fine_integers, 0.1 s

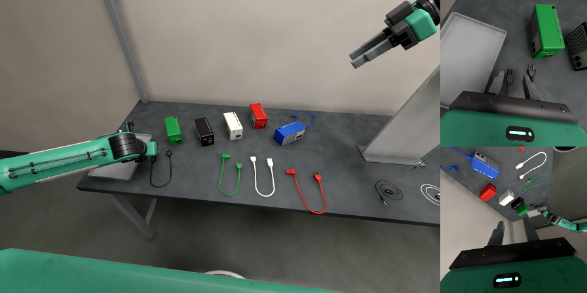R 642 -288 427, 16 59 -79, -96 27 0, 42. L 574 339 65, 60 10 -79, 17 -98 1, 42. Camera 133 9 611, 67 7 -74, 11 -99 0
64226,-28761,42720,-15487,20426,5384,4171,57411,33948,6500,-29174,-2581,-9980,4226

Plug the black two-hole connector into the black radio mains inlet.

64243,-28779,42704,-15504,20410,5374,4171,57194,34602,5924,-29058,-2808,-9891,4226
